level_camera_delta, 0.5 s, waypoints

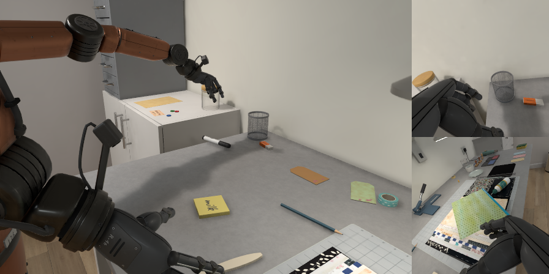R -22 261 315, 54 48 69, 60 36 -72, 81, tips 13 -10 103, 18 89 104, 3 90 105, -11 90 102. L 41 268 1095, 47 85 -23, -43 -1 -90, 38, tips 13 -5 105, 12 -74 105, 5 -37 62, -9 -34 55. Camera 454, 0 36 93, 100 1 0

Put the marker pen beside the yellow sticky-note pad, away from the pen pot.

R500501500500500500500 L500623501500500500499t500500500i500500500m500500500r500500500
